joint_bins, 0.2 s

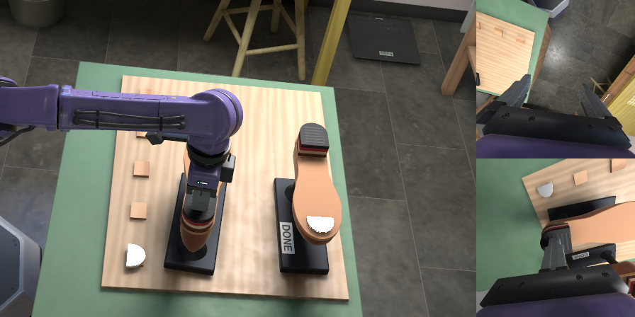R joints 149 35 15 63 108 107 156, 549 -452 194, 2 -1 -100, 26 97 -1, 0. L joints 144 1 22 33 45 -148 72, 550 191 356, 1 0 -100, 0 100 0, 94. Torso joints 654. Base. Camera 325 -1273 1250, 21 64 -74, 98 -16 14

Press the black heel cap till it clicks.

132 125 127 125 127 136 123 1 131 129 128 133 124 134 123 255 128 128 128 128
